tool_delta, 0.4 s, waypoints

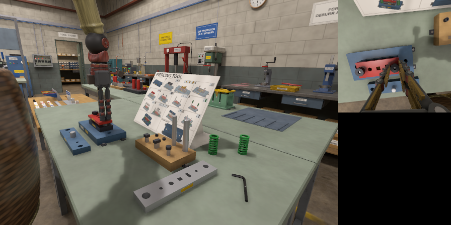R -269 200 684, 1 100 1, 59 0 -81, 26. Base. Camera 1178, 1 26 96, 100 -2 0

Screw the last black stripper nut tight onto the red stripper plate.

R499500500501499582494 B500500500
